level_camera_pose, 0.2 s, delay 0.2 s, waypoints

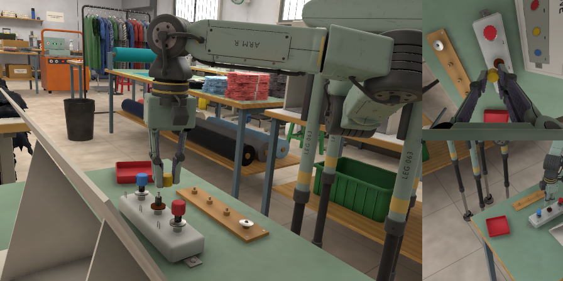R -66 234 594, 0 100 0, -94 0 -33, 21. Camera 1143, 2 27 96, 100 -7 0
R483558398500600500406500467021

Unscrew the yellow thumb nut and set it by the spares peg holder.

R497563414500600500406500467011
